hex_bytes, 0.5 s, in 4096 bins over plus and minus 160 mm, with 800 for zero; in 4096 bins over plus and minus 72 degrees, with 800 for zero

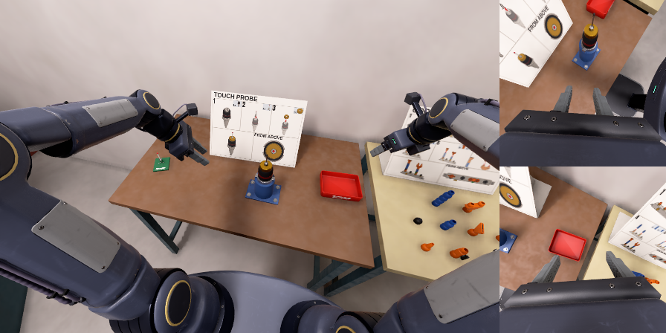R 432 446 441, 6 89 45, 96 -18 23, 89. L -146 471 432, 49 86 13, 25 0 -97, 40. Base. Head 10 50. Camera 743, 0 77 64, 100 0 0

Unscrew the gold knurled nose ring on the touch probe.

B2A2E687287B6F976637D7FC7FD7FF800800800A33800800800800800
